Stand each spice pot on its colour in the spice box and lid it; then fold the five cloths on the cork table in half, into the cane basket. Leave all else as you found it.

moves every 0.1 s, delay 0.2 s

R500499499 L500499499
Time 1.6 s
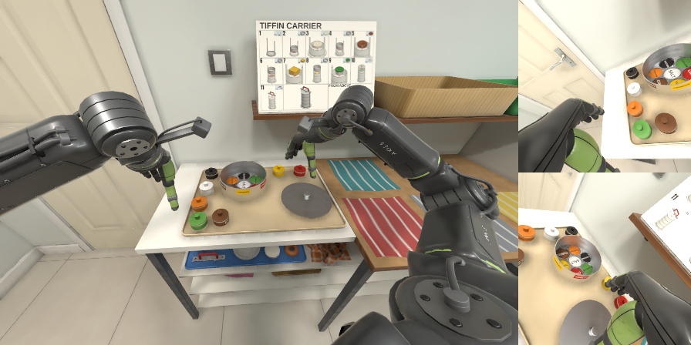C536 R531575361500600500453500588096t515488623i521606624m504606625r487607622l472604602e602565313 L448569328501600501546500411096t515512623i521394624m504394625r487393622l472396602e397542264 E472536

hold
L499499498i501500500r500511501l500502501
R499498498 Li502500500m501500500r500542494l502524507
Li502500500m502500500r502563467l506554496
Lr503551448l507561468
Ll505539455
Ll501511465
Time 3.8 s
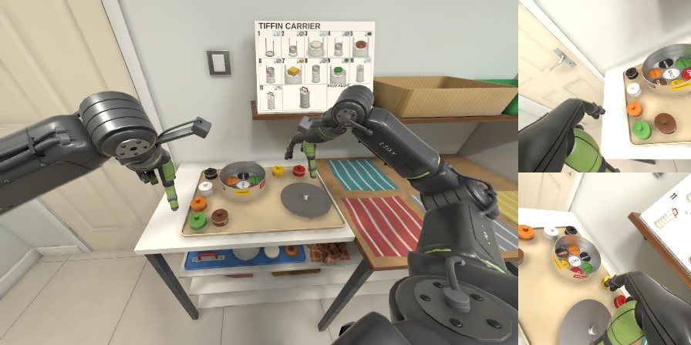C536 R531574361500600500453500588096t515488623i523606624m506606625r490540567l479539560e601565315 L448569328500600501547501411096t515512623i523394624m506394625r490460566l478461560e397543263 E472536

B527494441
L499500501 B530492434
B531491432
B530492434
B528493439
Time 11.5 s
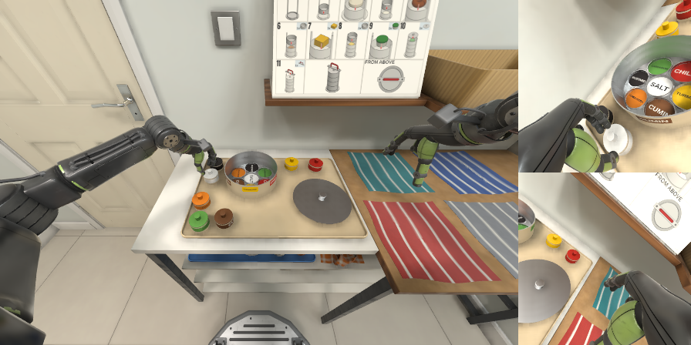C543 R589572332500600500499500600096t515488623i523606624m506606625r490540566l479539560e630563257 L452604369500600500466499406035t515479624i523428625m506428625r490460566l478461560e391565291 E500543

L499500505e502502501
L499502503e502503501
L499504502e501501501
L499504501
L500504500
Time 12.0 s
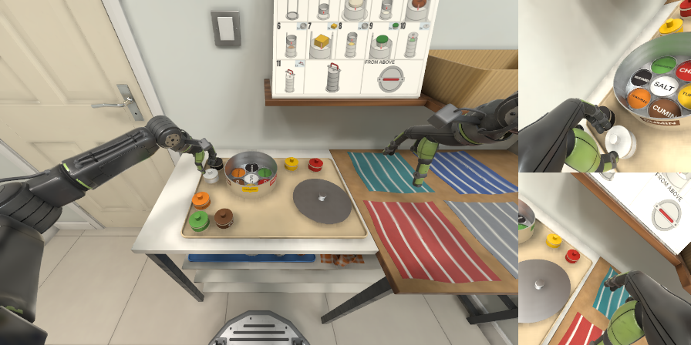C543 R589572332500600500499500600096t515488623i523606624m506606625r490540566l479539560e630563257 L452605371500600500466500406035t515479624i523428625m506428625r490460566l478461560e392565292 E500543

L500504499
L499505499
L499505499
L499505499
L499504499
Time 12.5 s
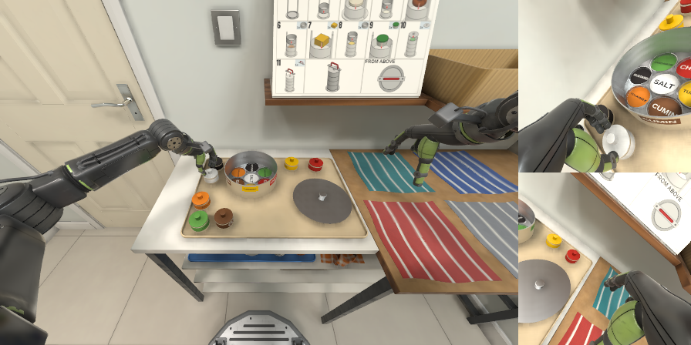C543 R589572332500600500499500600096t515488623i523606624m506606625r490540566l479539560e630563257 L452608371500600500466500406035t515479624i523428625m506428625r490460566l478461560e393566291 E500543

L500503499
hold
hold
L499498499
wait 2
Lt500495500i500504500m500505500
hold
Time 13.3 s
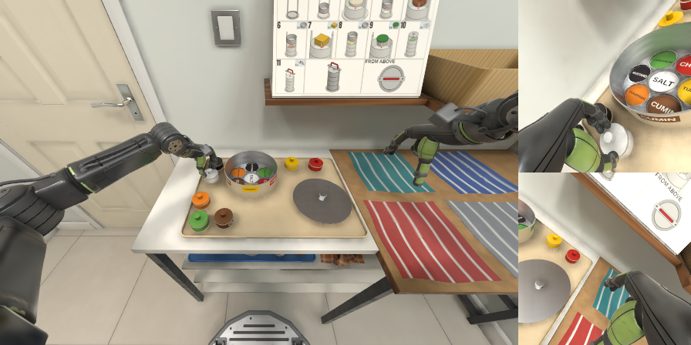C543 R589572332500600500499500600096t515488623i523606624m506606625r490540566l479539560e630563257 L452610371500600500466500406035t515479624i523428625m506428625r490460566l478461560e393567291 E500543

hold
Lt500496500i500504500m500505500
Lt500496500
Li500504500m500505500
Lt500496500i500504500m500505500
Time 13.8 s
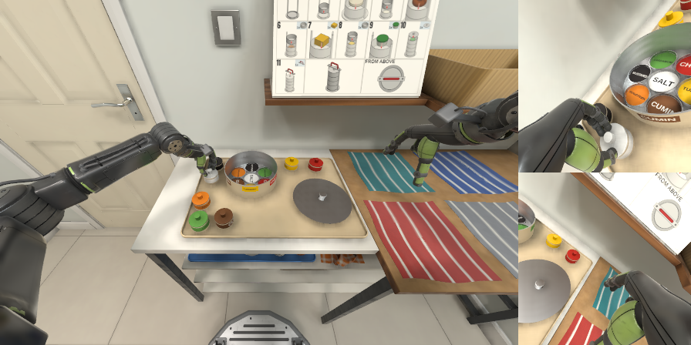C543 R589572332500600500499500600096t515488623i523606624m506606625r490540566l479539560e630563257 L452610371500600500466500406022t515472624i523434625m506436625r490460566l478461560e393567291 E500543

Lt500496500i500504500m500505500
Lt500496500i500504500m500505500
Lt500496500i500504500m500505500
Lt500496500i500502500m500505500
Lt500501500i500499500m500505500
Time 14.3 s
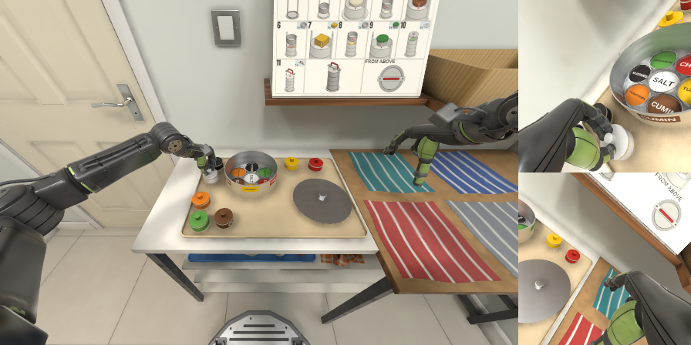C543 R589572332500600500499500600096t515488623i523606624m506606625r490540566l479539560e630563257 L452610371500600500466500406011t515467625i524439625m506443625r490460566l478461560e393567291 E500543

Lt500496499i500502499m500501499
Lt501489496i499506498m500503497r500500498l501500498
Lt501486495m499503497r500500497
Lt501488496l501500497
Li499507498r500500497
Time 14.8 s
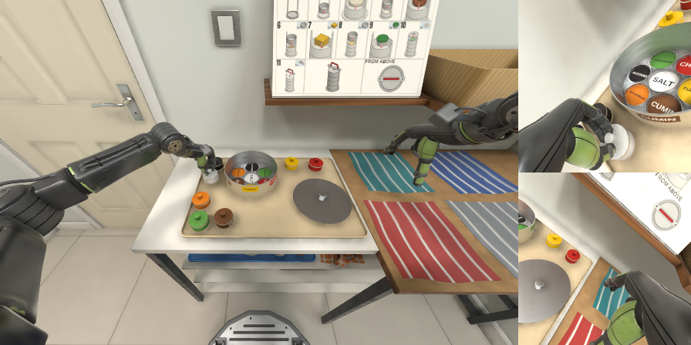C543 R589572332500600500499500600096t515488623i523606624m506606625r490540566l479539560e630563257 L452610371500600500466500406007t515465624i524439625m506446624r490460565l479461558e393567291 E500543

Li499508497r500500497l501500497
Lr500500497
hold
Lt502489497i498508498r500500497l500500498
L500495499
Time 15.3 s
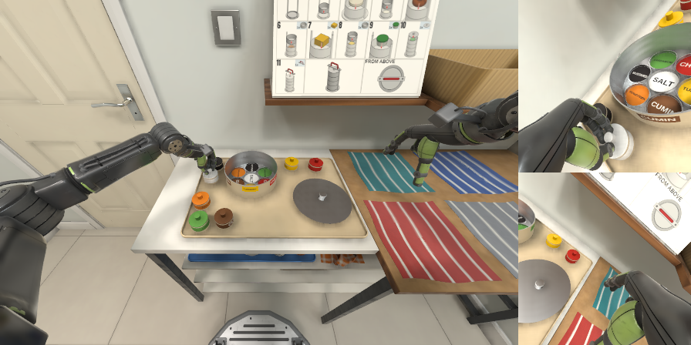C543 R589572332500600500499500600096t515488623i523606624m506606625r490540566l479539560e630563257 L452610371500600500466500406006t514464623i524439625m505447623r491460560l480461555e393567291 E500543

L500488499
L500482499i498510497m501502500r500499498l500499498
L499480499
L499479500t502488496i498511496m500503499
L499477500t503486495i498512496r499499499l500499499
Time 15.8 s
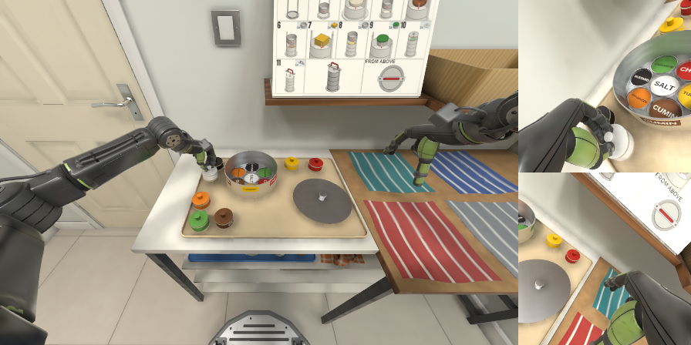C543 R589572332500600500499500600096t515488623i523606624m506606625r490540566l479539560e630563257 L452604371500600500466500406006t515464624i524438626m506447624r491460557l479460552e392564292 E500543

L500477499
L500476499t503485495i498512496m500503499r499498499
L501477499i497513496l500499500
L503478500
L509483500
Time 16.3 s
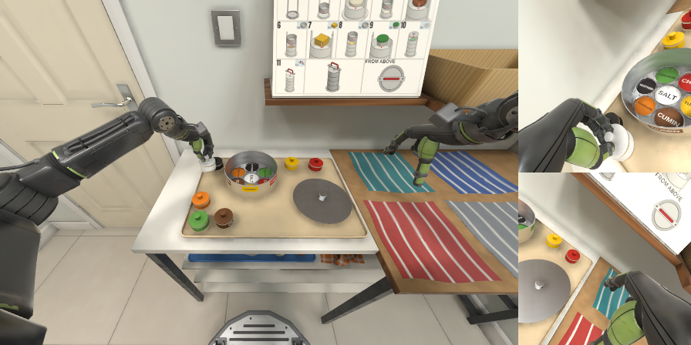C543 R589572332500600500499500600096t515488623i523606624m506606625r490540566l479539560e630563257 L452592371500600500466500406004t515463624i524438626m506449624r490458556l478459551e393560293 E500543

L517488499e509491508
L523494499
L526497500i498514495m500501500
L528498500
L529499500
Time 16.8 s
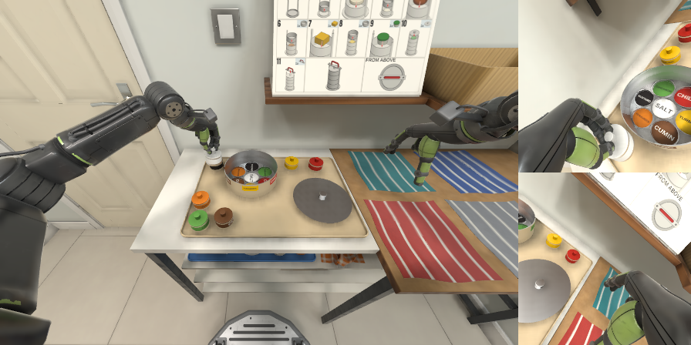C543 R589571332500600500499500600096t515488623i523606624m506606625r490540566l479539560e630563257 L462586372500600500466499406004t515463624i524438626m506449624r490458556l478458551e399555298 E500543

L528499500
L528499500
L528498500
L527498499501500500500
L525500499
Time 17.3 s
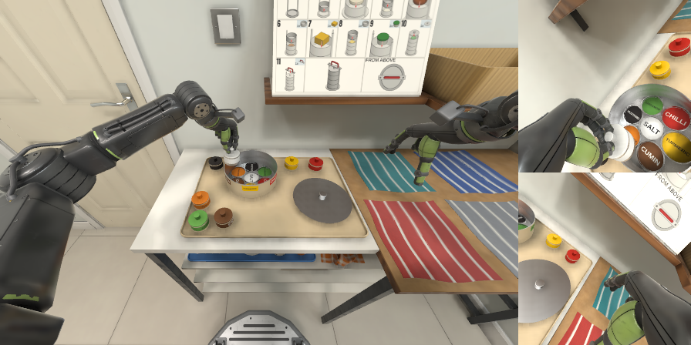C543 R589571332500600500499500600096t515488623i523606624m506606625r490540566l479539560e630563257 L478586372500600499466499406004t515463624i525438626m506449624r490458556l478458551e410555304 E500543

L523502499
L519505499
L513509500i497515495m501500500e509501503
L506514500
L502517499
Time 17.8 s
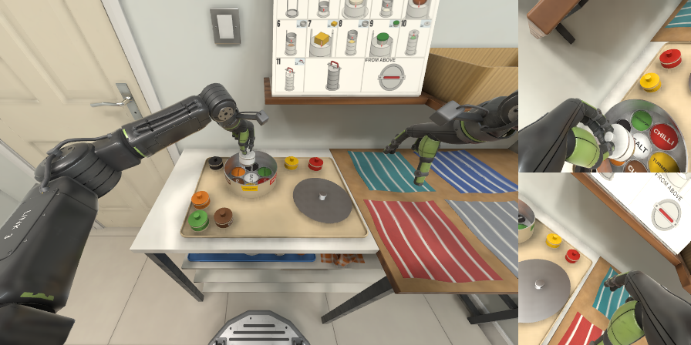C543 R589571332500600500499500600096t515488623i523606624m506606625r490540566l479539560e630563257 L490589372499600500466500406004t515463624i525438626m506449624r490458556l478458551e418556308 E500543

L499520498
L499519499
L499518499
L499517499
L499513499
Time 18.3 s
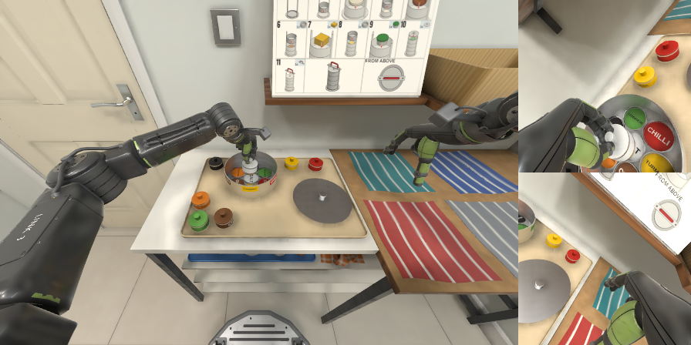C543 R589571332500600500499500600096t515488623i523606624m506606625r490540566l479539560e630563257 L491601372500600500466500406005t515463624i525439626m507448624r490458556l478458551e418561307 E500543

L499506499
hold
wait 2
L499499499500500499500t504486495i496515494m499499500
L499501499501500498500
L499503499503500496500
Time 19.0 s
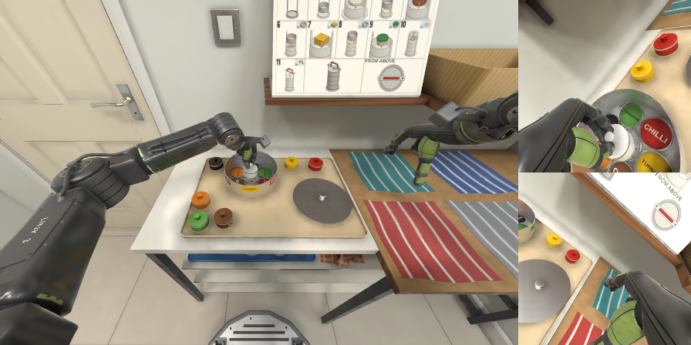C543 R589571332500600500499500600096t515488623i523606624m506606625r490540566l479539560e630563257 L491604372500600500466500406005t515463624i525439626m507448624r490458556l478458551e418564307 E500543

L499504499503500496500
L499504499502500497500
L500504499
L500504499
L499505499
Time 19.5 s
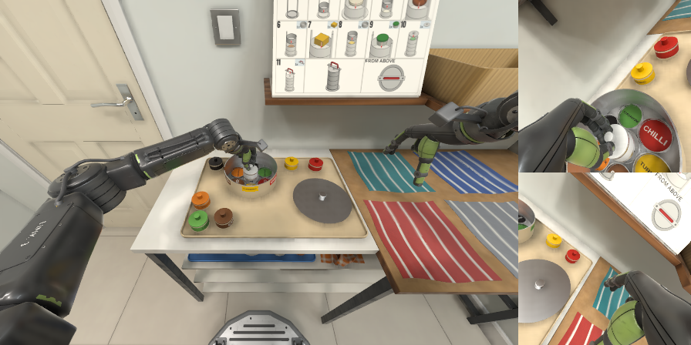C543 R589571332500600500499500600096t515488623i523606624m506606625r490540566l479539560e630563257 L491606372505600504466505406005t515463624i523438626m506449624r490458556l478458551e415567306 E500543

L499505499
L499504499t503486495i498515494m501498501
L499504499
L499499499
hold
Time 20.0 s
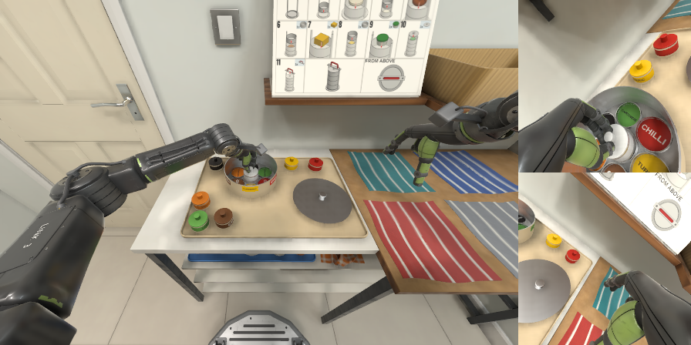C543 R589571332500600500499500600096t515488623i523606624m506606625r490540566l479539560e630563257 L491609373505600504466505406005t515463624i523438626m506449624r490458556l478458551e415568305 E500543

hold
hold
hold
hold
Lt503487496i498513496
Lt501494498i499506498m500499500
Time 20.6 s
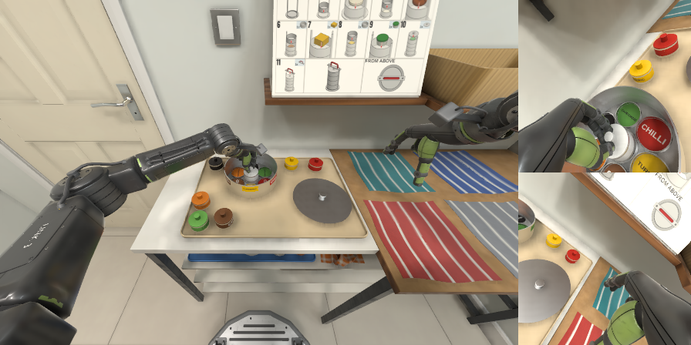C543 R589571332500600500499500600096t515488623i523606624m506606625r490540566l479539560e630563257 L491609372505600504466505406005t515463624i523438626m506448624r490458556l478458551e415568305 E500543

Lt500501500i500499500
Lt500503500i500498500m500497500
Lt500505500i500496500m500495500
Lt500512500i500489499m500485500r500502502l500501501
Li500489499m500483501r500502506l501502505
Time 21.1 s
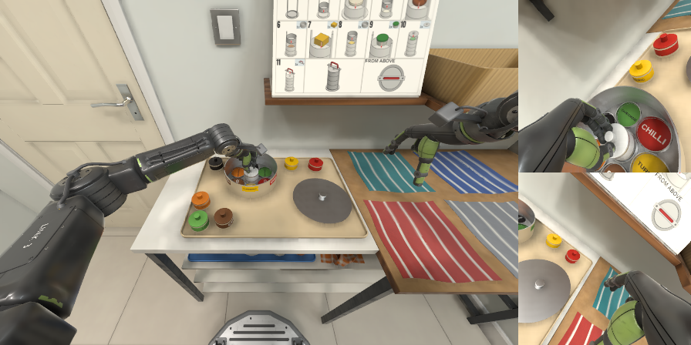C543 R589571332500600500499500600096t515488623i523606624m506606625r490540566l479539560e630563257 L491609372505600504466505406011t515466624i524435626m506446624r490458556l478458551e415568305 E500543

Li500496500m500488502l500501503
Li500502500l501501505
Lr500500502l500501504
Lr500500502
Li500501500r500500502l500501502
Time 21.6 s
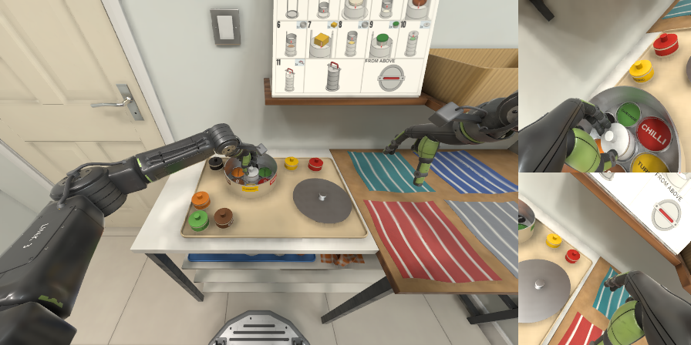C543 R589571332500600500499500600096t515488623i523606624m506606625r490540566l479539560e630563257 L491609372505600504466505406032t515477624i524429625m506430626r490460562l478460557e415568305 E500543

Lr500500502
Lr500500502l501500501
Lr500500502
hold
L499493499
L499484499m500499500
L499479499i500499500
L499478499t500501501
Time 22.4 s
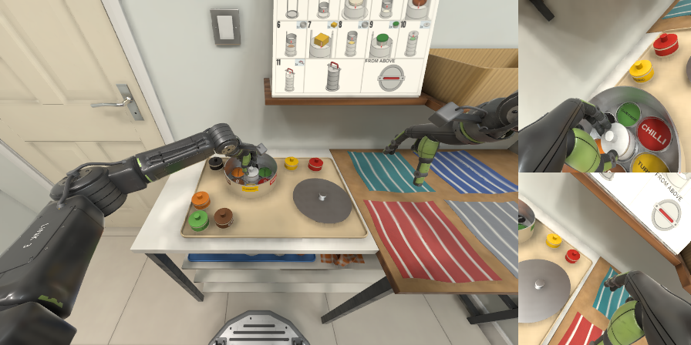C543 R589571332500600500499500600096t515488623i523606624m506606625r490540566l479539560e630563257 L491607372505600504466505406032t515477624i524430625m506430626r490460566l479461560e415567306 E500543

L497479500
L494481502
L487487505500502500500
L480492508500503500500
L474497511499503501500
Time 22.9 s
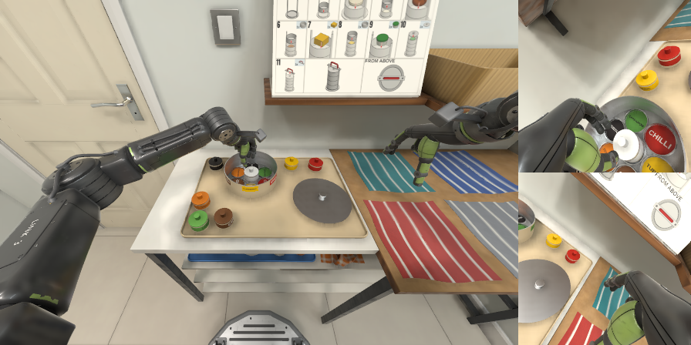C543 R589571332500600500499500600096t515488623i523606624m506606625r490540566l479539560e630563257 L489596373505600504466505406034t515478625i524429625m506429626r490460566l479461560e414562306 E500543

L472499512499504501500
L472499512499504501500
L472499512500504501500m500499500e491496496
L472499512500504501500
L471499512499503501500
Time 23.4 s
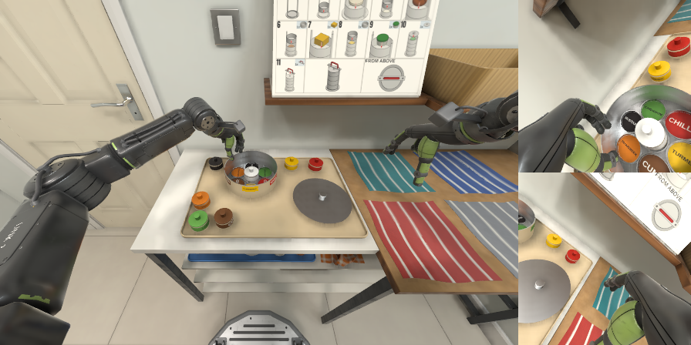C543 R589571332500600500499500600096t515488623i523606624m506606625r490540566l479539560e630563257 L476595380504600502459503409034t515478625i524429625m506429626r490460566l479461560e409561303 E500543

L472500511499503501500
L473500511500504501500t500501500i500499500
L476500510500504501500
L478501508500503501500
L484506506500502501500
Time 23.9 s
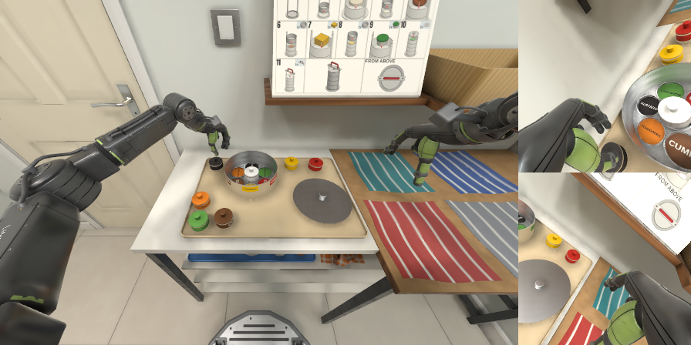C543 R589571332500600500499500600096t515488623i523606624m506606625r490540566l479539560e630563257 L461596387502600501452502412035t515478625i524428625m506428626r490460566l479461560e407561302 E500543

L489510504
L495514501
L498517500500500500500
L499513499
hold
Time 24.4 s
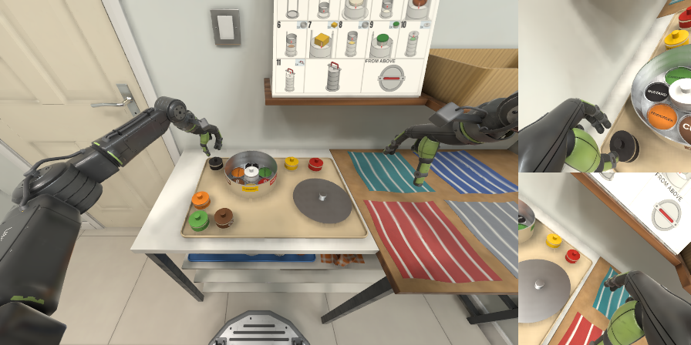C543 R589571332500600500499500600096t515488623i523606624m506606625r490540566l479539560e630563257 L454601389501600500450501413036t515479625i524428625m506428626r490460566l479461560e407564302 E500543

hold
hold
L500501499
L500503499
L500505499
L499505500
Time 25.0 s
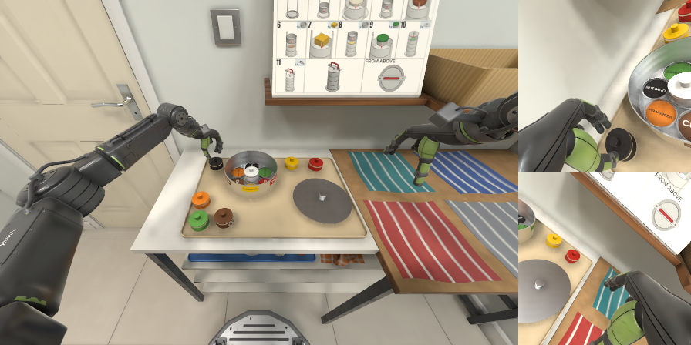C543 R589571332500600500499500600096t515488623i523606624m506606625r490540566l479539560e630563257 L454604389501600500450500413036t515479625i524428625m506428626r490460566l479461560e407565302 E500543

L499505500
L499504499
L499504499
L499504499
L499505499
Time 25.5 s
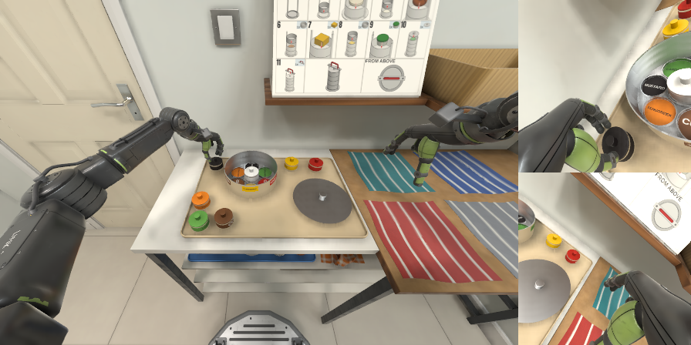C543 R589571332500600500499500600096t515488623i523606624m506606625r490540566l479539560e630563257 L454607389501600500450500413036t515479625i524428625m506428626r490460566l479461560e407567302 E500543

L499505499
L499503499
hold
L500499499
hold
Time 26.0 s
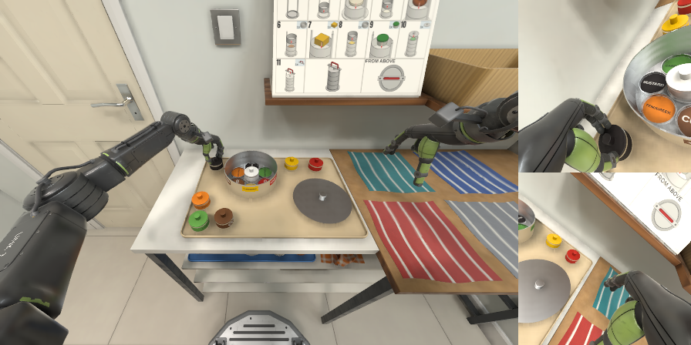C543 R589571332500600500499500600096t515488623i523606624m506606625r490540566l479539560e630563257 L454610390501600500450500413036t515479625i524428625m506428626r490460566l479461560e407568301 E500543

hold
Lt500493500i500505500m500506500
hold
Lt500493500i500505500m500506500
Lt500494500i500505500m500506500
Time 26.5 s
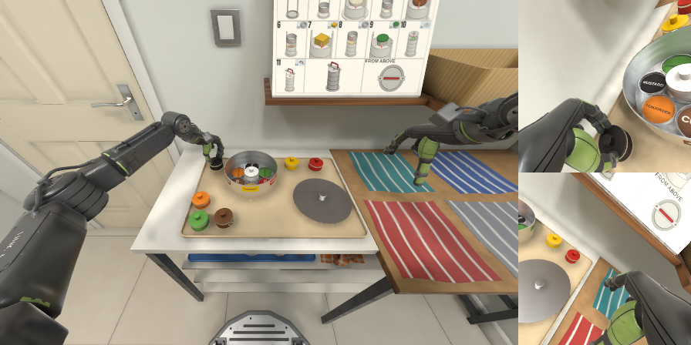C543 R589571332500600500499500600096t515488623i523606624m506606625r490540566l479539560e630563257 L455610390501600500450501413030t515476625i524430625m506431626r490460566l479461560e407568302 E500543

Lt500495500i500505500m500506500
Lt500494500i500505500m500506500
Lt500494500i500505500m500506500
Lt500494500i500505500m500506500
Lt500499499i500505500m500501499
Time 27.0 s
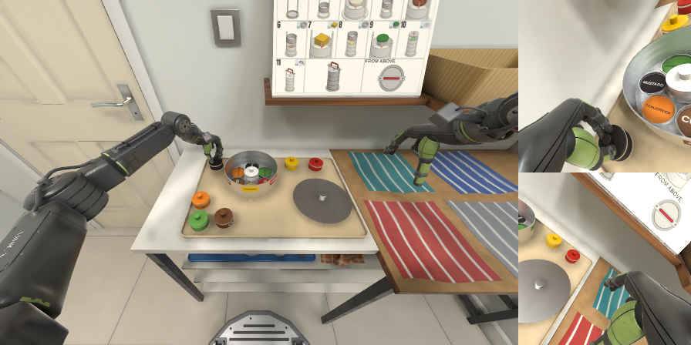C543 R589571332500600500499500600096t515488623i523606624m506606625r490540566l479539560e630563257 L455610390501600500450500413013t515467625i524438625m506440626r490460566l479461560e407568302 E500543

L499500499t500496499i500501500m500503499
Lt501490497i499502499m500505498r500500499l500500499
Lt501485496i499504498m500507497r500500497l500500497
Lt501487496l501500497
Lr500500497
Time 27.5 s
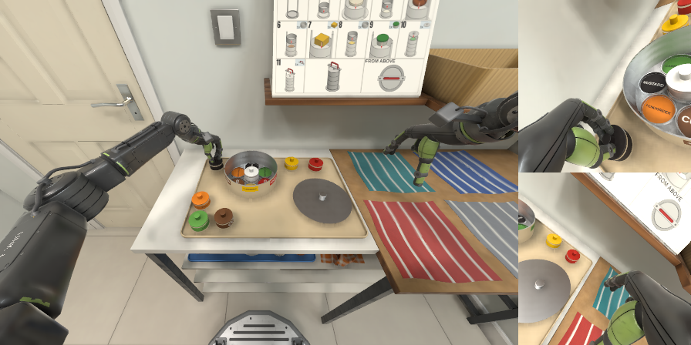C543 R589571332500600500499500600096t515488623i523606624m506606625r490540566l479539560e630563257 L455610390501600500450501413009t515465625i524440626m507442626r490460565l479461559e407568302 E500543

Lr500500497l501499497
hold
Lr500500497l500500498
L499498499r500499497l500500498
L499491499t501487496i499505498l500500498
L499484499r500499497l500499498
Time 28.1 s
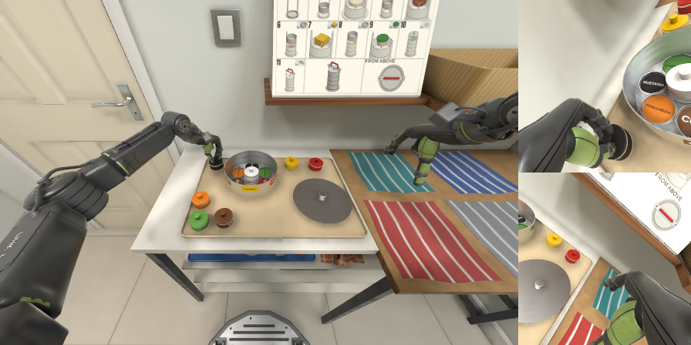C543 R589571332500600500499500600096t515488623i523606624m506606625r490540566l479539560e630563257 L454610390501600500450500413009t515465625i524440625m507442626r490460560l479460554e407568302 E500543

L500479499m499507497e499488501
L500478499t501486496r500499498l500499499
L499477499t501485495i498506498m499508497l500499499
L499477499r500498499
L499477499
